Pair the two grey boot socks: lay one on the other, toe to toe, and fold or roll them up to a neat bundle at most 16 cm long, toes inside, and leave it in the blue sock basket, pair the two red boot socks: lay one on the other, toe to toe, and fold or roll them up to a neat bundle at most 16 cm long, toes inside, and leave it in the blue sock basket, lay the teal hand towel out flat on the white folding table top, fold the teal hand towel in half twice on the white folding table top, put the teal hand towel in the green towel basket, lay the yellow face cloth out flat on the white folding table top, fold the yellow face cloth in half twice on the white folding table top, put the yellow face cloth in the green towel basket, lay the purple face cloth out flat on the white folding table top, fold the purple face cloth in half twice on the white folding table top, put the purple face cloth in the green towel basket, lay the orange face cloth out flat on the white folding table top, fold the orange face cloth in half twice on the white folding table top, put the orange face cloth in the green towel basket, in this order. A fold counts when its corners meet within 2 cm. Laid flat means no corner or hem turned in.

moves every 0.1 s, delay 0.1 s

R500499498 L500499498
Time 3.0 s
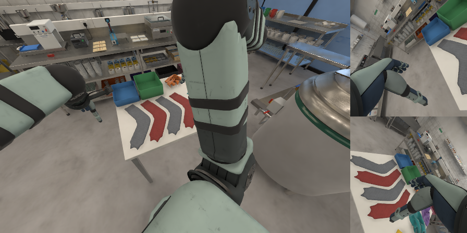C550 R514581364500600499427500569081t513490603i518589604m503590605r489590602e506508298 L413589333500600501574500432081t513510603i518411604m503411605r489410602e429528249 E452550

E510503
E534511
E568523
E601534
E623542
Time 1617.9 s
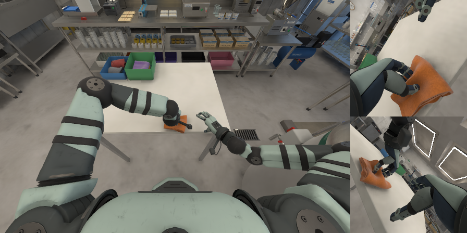C556 R532636333471581552460441570081t512491603i518587605m503587605r490588602e614581272 L498647344500600502486502401028t512482604i518441606m503443605r489447603e441561314 E500556

L499501493500490500500
L499501495500494500500
Lm500501500e508497499
L499501498499499501500
L499501498i500501500
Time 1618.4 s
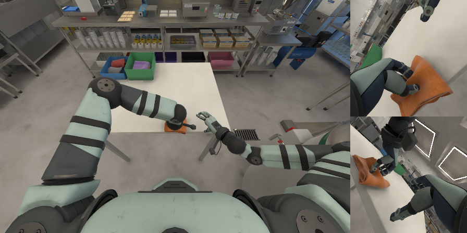C556 R531636333471581552460441570081t512491603i518587605m503587605r490588602e614581272 L498647342501600503500503400028t512482604i518441606m503443605r489447603e447561313 E500556

hold
hold
Lt500502500i500498500m500497500r500496500
L499501498500499500500t500509500i500490500m500488500r500486501
Lt500514500i500484500m500484500r500481500
L500501499499499500500t501514500i500485499m500484499r501484500
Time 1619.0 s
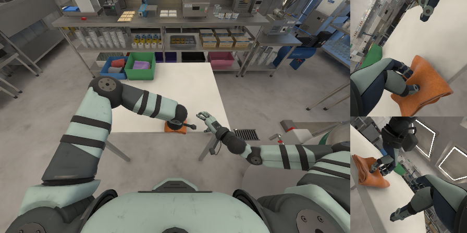C556 R531636333471581552460441570081t512491603i518587605m503587605r490588602e614581272 L498647342500600502501502400032t512484604i518439606m503440605r489443603e448560313 E500556

L500501500499499500500t501512500i499488499m500487499r500487499
Lt501509500i499492499m500491499r500493499e505497499
L499501499500499500500r500496499
L499500498500498500500t501505499r500499500e507495498
Lt501502500i500499500r500501500e507495498
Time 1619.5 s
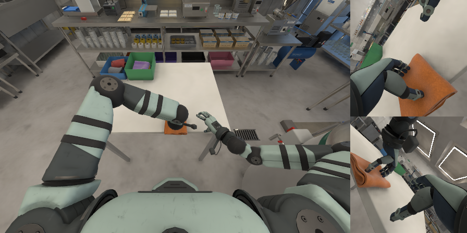C556 R532636333471581552460441570081t512491603i518587605m503587605r490588602e614581272 L498647342500600502503502400065t512498605i517421605m503421604r489424602e449559313 E500556

L499500499500499500500t501491501i500506501m500503501r500504500
L499500499500499500500t501481500i500512501m500507501
L499500500500499500500t501474497i500516500m500509500
L499500500500499500500t501479497m500507500r500503500
L499501499500498500500i500511498m500509499r500505500
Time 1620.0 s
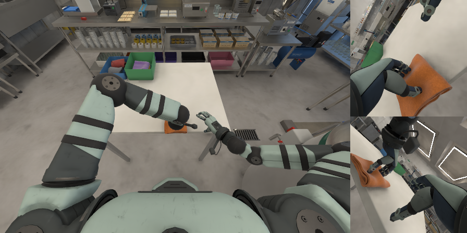C556 R531636333471581552460441570081t512491603i518587605m503587605r490588602e614581272 L498647342500600502505502400044t513485605i517430606m504427605r490427602e451557312 E500556

Lt500496499i500508499m500509500r500508500
L500500499t500501500i500505499r500510500
Lt500502500i500503500r500510500
Lt500502501
Lt500502501i500501500r500505500
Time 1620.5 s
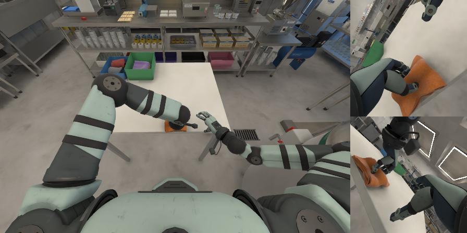C556 R531636333471581552460441570081t512491603i518587605m503587605r490588602e614581272 L498647342500600502507502400028t513478603i517438605m504436605r490438602e452558312 E500556

Lt500502501
hold
Lr500502500
Lt500502500i501499500m500500501r500499500
L499500499500501500500t500508501i501493501m500494501r500492501
L499499499t500515501i500486501m500488501r500487501
Lt500516500i500485500m500487499r500483500
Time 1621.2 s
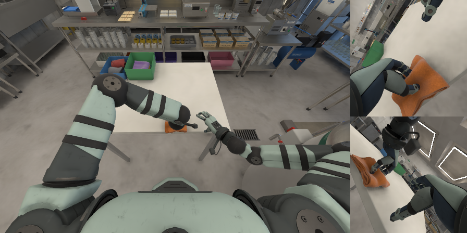C556 R531636333471581552460441570081t512491603i518587605m503587605r490588602e614581272 L498647342500600501507501400034t513483604i518437605m504436606r490440603e452557312 E500556

L500499499500501499500t500515499i500487499m500489499
Lt500511499i500491499m500492499r500492499
Lt500508499
Li500497500
hold
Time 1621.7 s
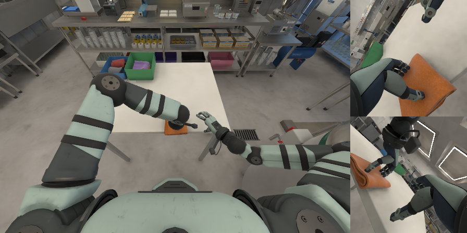C556 R532636333471581552460441570081t512491603i518587605m503587605r490588602e614581272 L498647342500600501505501400069t513501604i518420605m503420605r490423602e451557312 E500556

L499500498t500495501i500504501m500501501r500502500
Lt500485501i500510501m500504500r500504500
Lt501477500i500514501m500507500
Lt501477499i500513500m500507500
Lt501486498i500509499m500507500r500504500
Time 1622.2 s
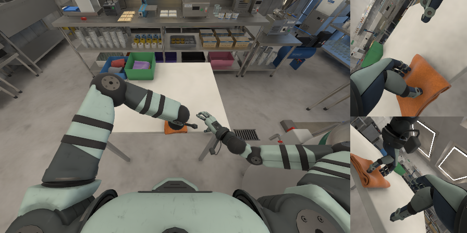C556 R531636333471581552460441570081t512491603i518587605m503587605r490588602e614581272 L498647341500600501505501400049t513488605i518429606m504424605r490426602e451557312 E500556

Li500508499m500509500r500507500
Li500507499m500509500r500510500
Lt499500500i500504500r500511500
Lt499501501m500505500r500509500
hold
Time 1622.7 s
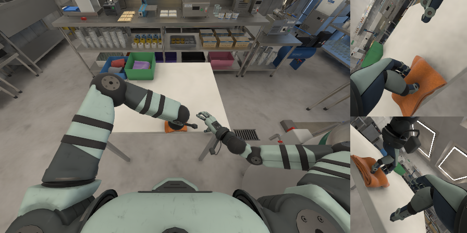C556 R531636333471581552460441570081t512491603i518587605m503587605r490588602e614581272 L498647341500600501505501400031t513480604i518438605m503434605r490437602e451557312 E500556

Lt500501500i500502500r500504500
Lm500502500r500503500
L499499499501500500500m500502500
L499499499503500500500
L499499499504500501500
L499499499504500501500
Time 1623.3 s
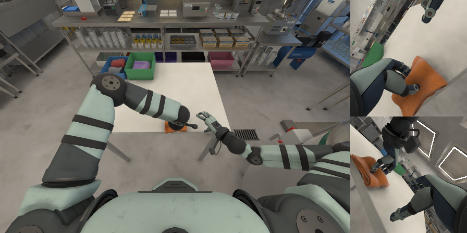C556 R531636333471581552460441570081t512491603i518587605m503587605r490588602e614581272 L498647342500600503505503400032t513482604i518439605m503437605r490442603e452557312 E500556

L499498500504500500500t499500500e508496498
L499498500504500500500e509494497
L499498500504500500500e509495497
L499499499504500500500
L499498500504500500500
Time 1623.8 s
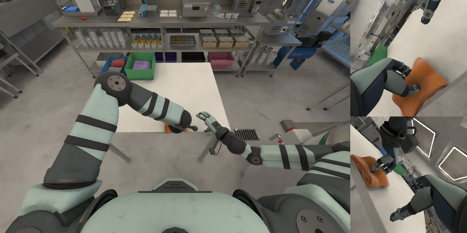C556 R531636333471581552460441570081t512491603i518587605m503587605r490588602e614581272 L498646342499599510505510401032t513483604i518439605m503438605r490443603e456555311 E500556

L499498500504500500500
L499499500503500501500
L499499499
hold
hold
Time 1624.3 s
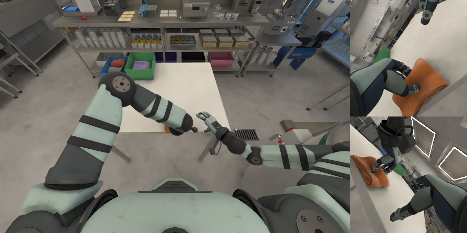C556 R531636333471581552460441570081t512491603i518587605m503587605r490588602e614581272 L498646342499599516505516401032t513483604i518439605m503438605r490443603e458555310 E500556

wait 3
L499500499
hold
L499500500
hold
L499500499
hold
Lt500502500i500498500m500498500r500498500
L499499500t500510501i500489501m500490501r500488501
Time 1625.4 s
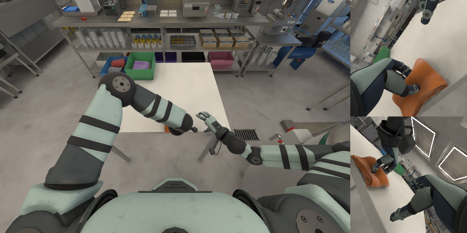C556 R531636333471581552460441570081t512491603i518587605m503587605r490588602e614581272 L498646343499599515505516401032t513483604i518439605m503438605r490443603e458555310 E500556

L499499500500501499500t500518501i500481501m500482501r500483501
L499498501t500519500i500481500m500482500r500479500
Lt500517499r500484499
Lt500512498m500495499
Lt501508498r500496499
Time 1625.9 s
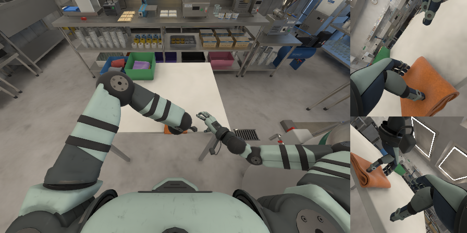C556 R531636333471581552460441570081t512491603i518587605m503587605r490588602e614581272 L498645343500599515505515401074t512504605i518418606m503418606r490419603e457555310 E500556

hold
hold
Lt500501500
Lt500499501
Lt500498501
Lt500497501
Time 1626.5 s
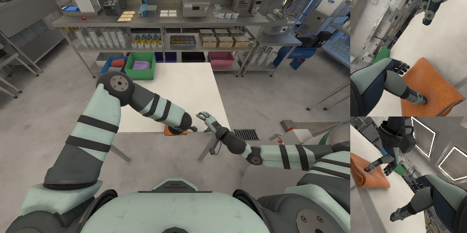C556 R531636333471581552460441570081t512491603i518587605m503587605r490588602e614581272 L498645343499599515505515401079t513509603i518417606m503417605r489417602e457555310 E500556

Lt500497501
Lt500497501
Lt500497500
Lt500497500
Lt500497500
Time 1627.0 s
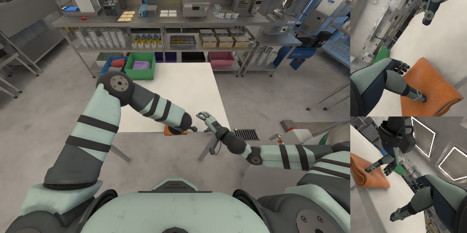C556 R531636333471581552460441570081t512491603i518587605m503587605r490588602e614581272 L498645343499599515505515401076t513505605i518417606m503417605r489417602e457555310 E500556

hold
Lt500498500
Lt500499500m500499500r500499500
L499498499t500503500i500496500m500496500r500496500
L499496499t500505499i500495499m500495500r500495500
R497499498 L499491498501502500500t500505499i500496499
R495499497 L498485498501504500500t500504499
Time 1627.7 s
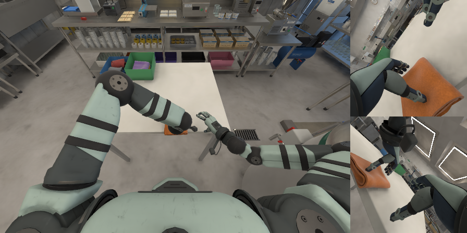C556 R531636333471581552460441570081t512491603i518587605m503587605r490588602e614581272 L498644343499599515504515401081t513507604i518413605m503413606r489413602e457554310 E500556

R492499496 L494482495501509500500t500502500
R489499495501500501500 L489483491502513500500
R487499494 L486487489503515499500
R489500494501500501500 L486493488504516498500t500499500
R491500495502500501500 L486497487505516498500
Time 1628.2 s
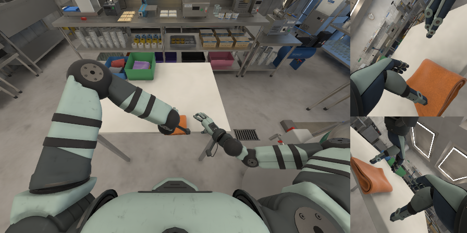C556 R527636331470580552461440570081t512491603i518587605m503587605r490588602e612584275 L494637340504598519485519403081t513510604i518412605m503412605r489412602e446547309 E500556

R491500495 L486499485506516498500
R491500495 L487499484506515497500
R490501495501500500500 L488500484505515497500
R490501495502500501500 L492500486506514497500
R489501495502500501500 L497500488507511496500
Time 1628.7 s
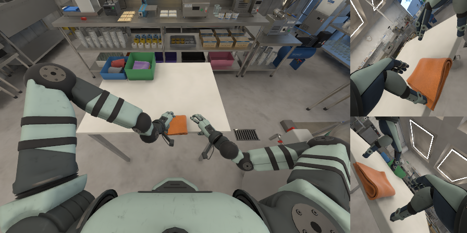C556 R522636329469578554461438568081t512491603i518587605m503587605r490588602e609588279 L488636333514595527460530414081t513509604i518412605m503412605r489412602e424548308 E500556

R489501495502500501500 L499500489507508496500
R488502494502500501500 L504500489507506495500e470540496
R487502494502500501500 L503501491507504495500e476549496
R486503494502500501500 L501502493507502495500
R487503494502501501500 L500502494508501495500
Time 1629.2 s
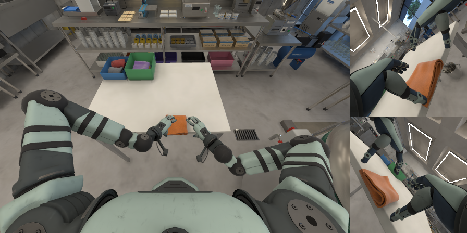C556 R516638327468576557463435566081t512491603i518587605m503587605r490588602e603596283 L488638328523590536453543422081t513509604i518412605m503412605r489412602e406565305 E500556

R485504493503501501500 L501506493509502494500
R482506491503500502500e484530499 L500509492512502492500e496568486
R483511492504500502500e487532492 L499513493515501491500e495569478
R489514495505500502500e492526489 L498516495514499492500e496557476
R494517498505500503500e496519488 L499517497512499493500e499543477
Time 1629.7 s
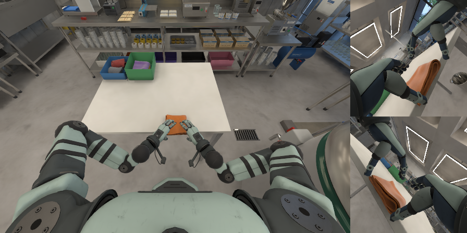C556 R508642323466572561465430563081t512491603i518587605m503587605r490588602e596610284 L488643325534579551458561433081t513509604i518412605m503412605r489412602e403597300 E500556

R497519501504500503500e498517487 L500518498510499494500e500535479
R498517501503500502500e498513490 L501516498508499495500e501527483
R499513500e498507495 L500511498505499497500e501519487
R499507500 L500506499503499498500e501510492
R500503500501500500500
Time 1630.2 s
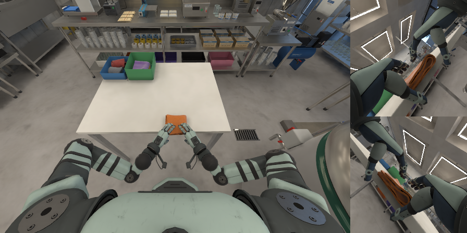C556 R507650324464567564467426559081t512491603i518587605m503587605r490588602e594618278 L487650325538569562464573441081t513509604i518412605m503412605r489412602e403614290 E500556

R500500499
hold
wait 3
L501499499
hold
hold
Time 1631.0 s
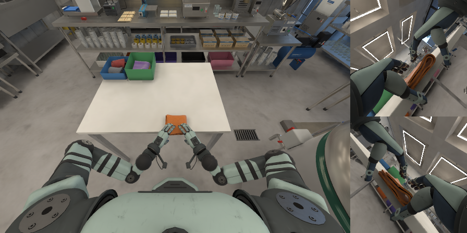C556 R507650324464567565467426558081t512491603i518587605m503587605r490588602e593618278 L488650325539568562465573442081t513509604i518412605m503412605r489412602e403615289 E500556

hold
R500501502 L500501502
R499503505 L499503505e497500498
R499503507 L499503507e496501496
R499503506 L499504506e496501495
R500503504 L500503503e497502496
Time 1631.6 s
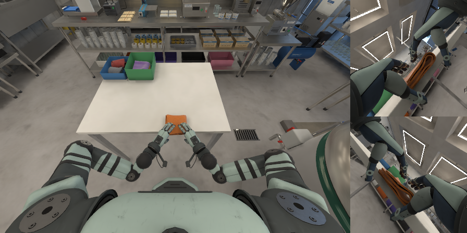C556 R507651326464567565467426558081t512491603i518587605m503587605r490588602e593618279 L488651327539568562465573442081t513509604i518412605m503412605r489412602e402615289 E500556

R500504501 L500504501e498503495
R499504500 L500504500e498504495
R499504501 L500503501e498504495
R500505501 L500504500
R500504501 L500503500
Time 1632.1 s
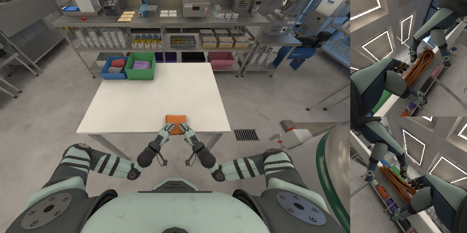C556 R507654328464567565467426558081t512491603i518587605m503587605r490588602e592618280 L488654328539568562465573442081t513509604i518412605m503412605r489412602e401617286 E500556

R500504499 L500503499
R500502499 L500502499
R500502499 L500502499
R500502499 L500502499
R500502499 L500502499
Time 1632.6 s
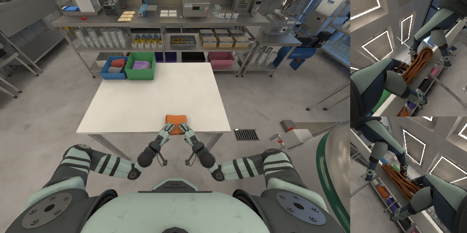C556 R507655329464567565467426558081t512491603i518587605m503587605r490588602e592619280 L488655329539568562465573442081t513509604i518412605m503412605r489412602e401617286 E500556

R500502499 L500502499
hold
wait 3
R500500499 L500500499
R500501499 L500501499
hold
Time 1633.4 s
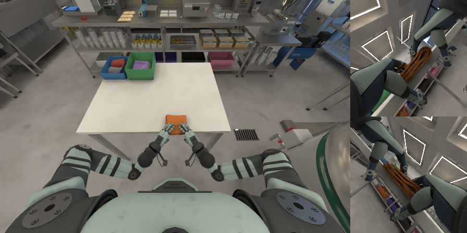C556 R507656328464567565467426558081t512491603i518587605m503587605r490588602e591619280 L488656329539568562465573442081t513509604i518412605m503412605r489412602e402618285 E500556

R500501498
R500500496 L500500498
R500500495 L500500497
R500499496 L500500496
R500499496 L500499496
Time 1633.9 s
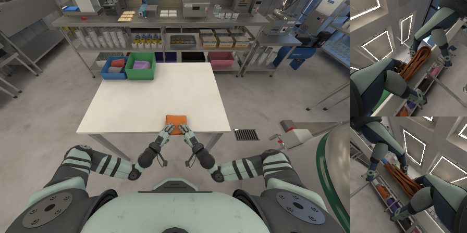C556 R507657327464567565467426558081t512491603i518587605m503588605r490588602e591619279 L488657328539568562465573442081t513509604i518412605m503412605r489412602e402618285 E500556

R500499496 L500499497
R500500495 L500499497
R500500496 L500500497
hold
hold
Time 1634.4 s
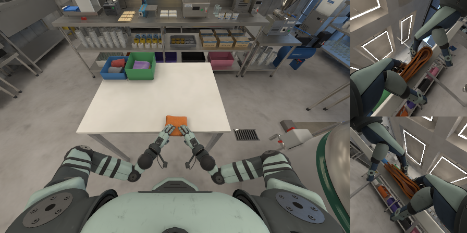C556 R507657326464567565467426558081t512491603i518587605m503588605r490588602e591620278 L488657327539568562465573442081t513509604i518412605m503412605r489412602e402619285 E500556

hold
R500498499 L500498500
R501497500 L500497500501499500500
R503494503 L499494501501498500500
R503492505500501501500 L500492503501498500500e499502496
R501490506 L501491505501498500500e498502495
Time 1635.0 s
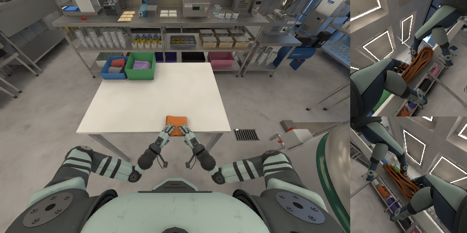C556 R507656326464567565467426558081t512491603i518587605m503588605r490588602e592619279 L488655327538567563466574442081t513509604i518412605m503412605r489412602e402619285 E500556

R498490506 L502491505e499501497
R497491507 L503490506
R496491508 L503491507
R496491508 L503492508
R497493507 L503493507
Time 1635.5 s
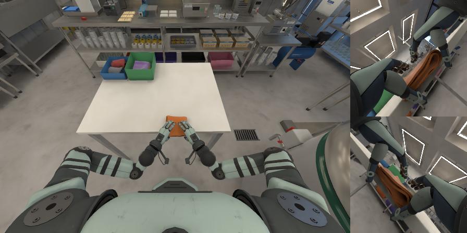C556 R507651330464567565468425559081t512491603i518587605m503587605r490588602e592617281 L489651331537567565467574442081t513509604i518412605m503412605r489412602e402619284 E500556

R498494505 L502494505
R499496502 L501496503
R499498500 L501498500
hold
hold
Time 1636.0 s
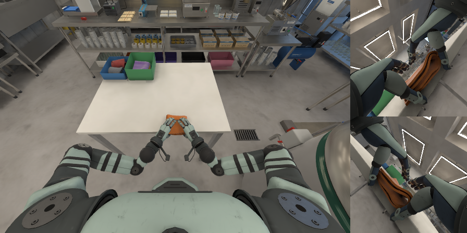C556 R506649333464567565468425559081t512491603i518587605m503587605r490588602e592615283 L490649333537567564467574442081t513509604i518412605m503412605r489412602e402617286 E500556

hold
R500500499t500507501i500497501m500497500r500497500 L500500499t500493501i500506501m500503500r500503500
R501501498t500510501i500493500m500493500r500493500 L499501498t500489501i500510501m500507500r500507500
R501502497500501499500t500513501i500490500m500490500r500490500 L499502497t500487501i500512501m500510500r500509500
Rt500512500i500490499m500489500r500489500 L499502497t500488500i500511500m500511500r500510500
R500501498t500511500i500491500m500489500r500489500 L499501498t500489500i500510500m500511500r500511500
R501502498t500505500i500490500m500489500r500489500 L499501498t500494500i500509500m500511500r500511500
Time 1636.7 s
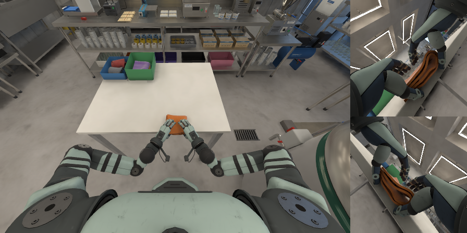C556 R506650332465567565468426559061t512504605i518577605m503578605r490578602e592616282 L489650333537567564467574442060t513496605i518425606m503422605r490421602e402618286 E500556

R501502498t500501500i500494500m500495500r500495500 L499502498500499500500t500494500i500504500m500505500r500506500
R501501498i500495500m500495500r500495500 L499502497t500499500i500503500m500505500r500504500
R501501497t500503500i500499500m500499500r500495500 Lt500497500m500501500r500506500
R501502497t500508500i500498500m500499500r500495500 L499501497t500493499i500504499m500502499r500506500
R501502497t501512499i500496500m500498500r500496500 L499502497t500491499i500505499m500502499r500506500
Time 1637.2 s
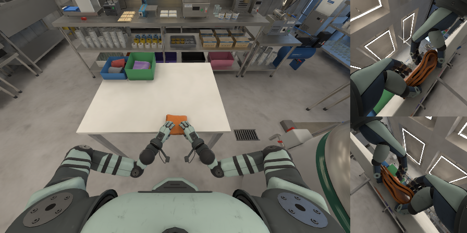C556 R507651332465567565468426559047t512508605i518567605m503567605r490567602e592616282 L489651332536567565467574442044t513489605i518433606m503432605r490432602e402619285 E500556

Rt500501500i500498500r500501500 L499502497t499500500i500501500m500502500r500499500
R501501498t500500499m500499500r500501500 L499501497t500503500i500498500
R501501497t500504500i500497500m500497500r500497500 L499501497
R501501497t500505500m500498500r500494500 L499501497
R500501497t500504500 L499501498
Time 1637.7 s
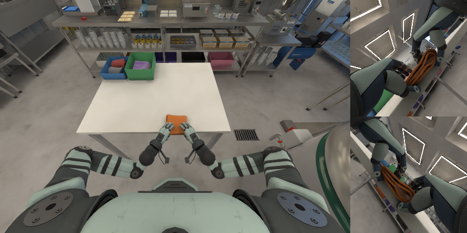C556 R507652331465567566468426559038t513515604i518565605m503566605r490565602e592617281 L488652331536567565467574442039t513486604i518435605m504434605r490434602e402619284 E500556

R500501497t500502500i500498500m500498500r500495500 L500501498
R500501497 L500501498
L500500498
Rm500499500r500498500
Rr500498500
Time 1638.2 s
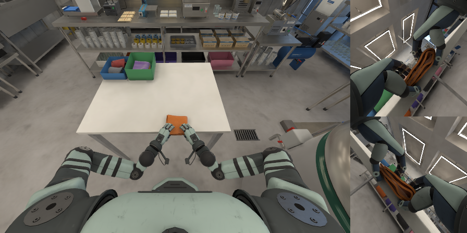C556 R507652330465567566468426559031t513519604i518562605m503563605r490558602e592617281 L488653330536567565467574442040t513487604i518434605m504434605r490434602e402620284 E500556

hold
Rm500499500
Ri500498500
Rt500501500i500497500r500498499 Lt500499500i500501500m500502500r500502500
R500499499t500506499i500495499m500497499 L500499499t500495500i500505500m500505500r500505500
R500498498t500510498i500493499m500496499 L500498498r500505500
R500497498t500510498i500493499m500496499r500498500 Lm500505500r500506500
R499497498i500494499m500497500r500497500 L500498498t500497500i500504500m500505500r500506500
R499497498m500497500r500497500 L500498498t500497500i500504500m500505500r500506500
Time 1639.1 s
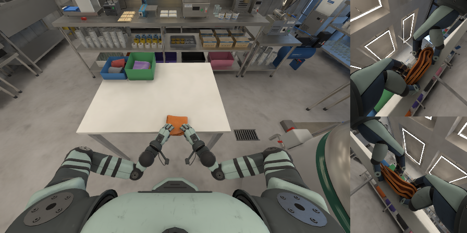C556 R507652329465567565468426559017t513527603i518557605m503558605r490556602e592617281 L488652330536567565467574442031t513482604i518439605m504439605r490440602e402620284 E500556

R499497498t500501500r500497500 Lt500497500i500504500m500505499r500506500
R500497498t500498501i500498500m500499500r500497500 L500498499t500497500i500504500m500506499r500506500
Rt500499501 L500497498t500497500i500504500m500505500r500506500
R500498498i500498500m500499500r500498500 L500497498t500496500i500504500m500505500r500506499
Rt500502500r500498500 L500498498i500504500m500505500r500507499
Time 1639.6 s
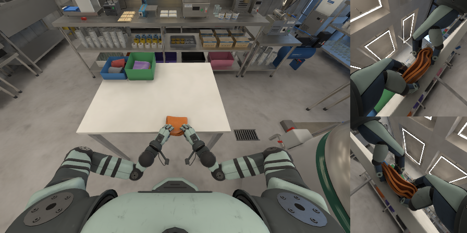C556 R507651329465567565468426559016t513527604i518555605m503556605r490553602e592617281 L488651329536567565467574442021t513479604i518444605m504446605r489448603e402619284 E500556

R499498498i500497499r500498500 L500498498t499496500i500505500m500506500r500507499
Rt500503499m500498500r500498500 L500498498t499496500i500505500m500506500
Ri500497499 L500498498t500496500i500505500m500506499r500506500
R500499499t500503499 Lt500495500i500506500m500507499r500506500
L500498498t500494500i500507500m500507499r500506500
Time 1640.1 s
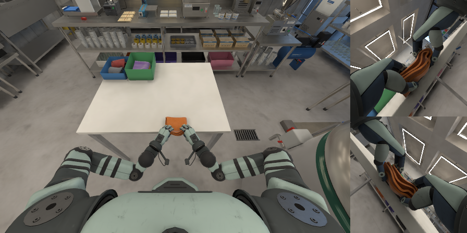C556 R507650329465567565468426559013t513528603i518554605m503554605r490551603e592617281 L488650329536567565467574442013t513475605i518449606m503451606r489455603e402619284 E500556

R500499498i500497500 Lt500493500i500508500m500507499r501507499
Lt500498499i500509498m500508498
Rt500503500r500499500 L500500499i500510498m500509498
Rt500504499i499496499m500499500 Lt500491498i499506498m500505497
Rm500498500r500498500 Lt501485497i499507498m501505497
Rt500505499 Lt501480495i499509496m501505496
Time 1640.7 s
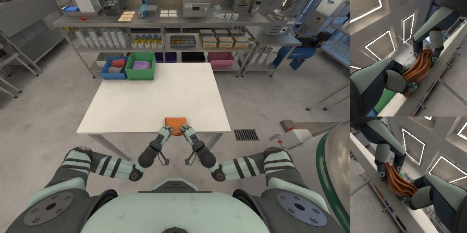C556 R507650328465567565468426559012t513529604i518553605m503554605r490550603e592617281 L489650329536567565467574442011t513478605i518455606m503456607r489459603e402619284 E500556

Ri500496499 L500500499500501499500t501481495
Ri500495499 Lr501504498
Rt500506499m500498500r500498499 L500501499500500500500
Rt500506498m500498499 Lt501483495
Rt500507498i500494498m500497499
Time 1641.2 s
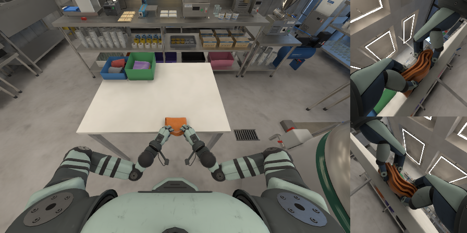C556 R507650328465567565468426559011t513530604i518553605m503553605r490549603e592617281 L489650329537567565467575442008t513474605i519453606m503454607r489459604e401619284 E500556

Rr500498500
hold
Rt500507498
R500499500i499494498 L500500499
R500498500499500500500t501508497 L500499499
R499497499 L501498499
R499496499i500493498m500497499 L501497499
R499496500 L501497499499500500500
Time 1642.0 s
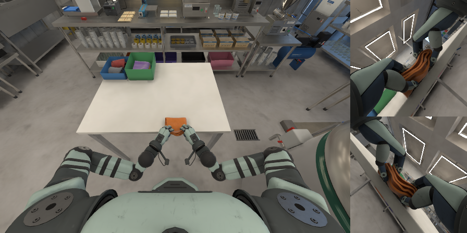C556 R506649328465568565468426560009t513530603i517552605m503552605r489548603e592617281 L489649329537567565467574442008t513474605i519454606m503454607r489459603e402619284 E500556

R500496500 L500497499
R500496499 L500497500
R499496499499500500500e502500498 L501497500
R499496499 L501497499
R500497500 L501496499
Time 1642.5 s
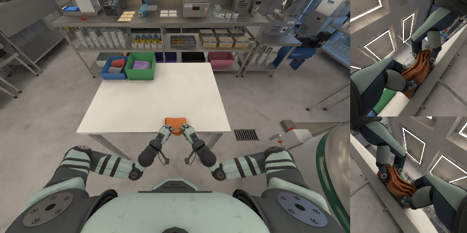C556 R506648329465568564468427560009t513530603i518552605m503551605r489548603e593616281 L489648329537568564467574441007t513474605i519453606m503454607r489460603e401618285 E500556

R500497499 L500496499499500500500
R499497499 L500497499
R499497499 L500497499
hold
hold
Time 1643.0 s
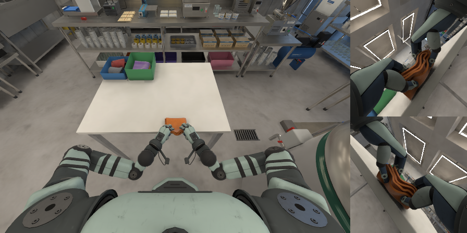C556 R506646329465568564468427560009t513530603i518552605m503551605r489547603e593616281 L489646329537568563467573440007t513474605i519454606m503454607r490460603e401618285 E500556

hold
R500496500499500501500 L500496500
R501491501498500501500 L500491501499500500500
R501483504496500500500 L500484503496500500500
R501477506495500500500 L500478506494500500500
R500471510494500500500 L499471509494500500500e490478510
